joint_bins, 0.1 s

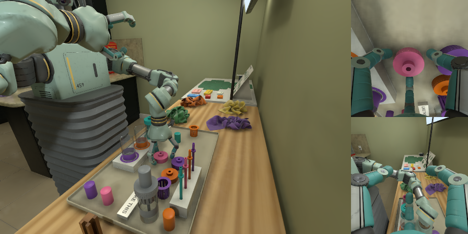R joints 72 60 -46 119 -44 50 -117, 399 -105 474, 0 100 0, 86 0 -51, 71, tips 0 -43 146, 38 22 147, -38 22 146. L joints 73 6 -87 86 -142 109 64, 472 -44 22, 0 0 -100, 94 34 0, 72, tips 0 44 146, 38 -22 146, -38 -22 146. Torso joints 405. Base. Camera 739 -537 431, -35 85 -39, 93 37 -2

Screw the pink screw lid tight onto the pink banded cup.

128 128 128 128 128 128 128 129 128 128 128 128 128 128 128 128 128 128 128 128 127 128 128 128 131 128 128 128 128 128 128 128 128 128 128 128 128 128
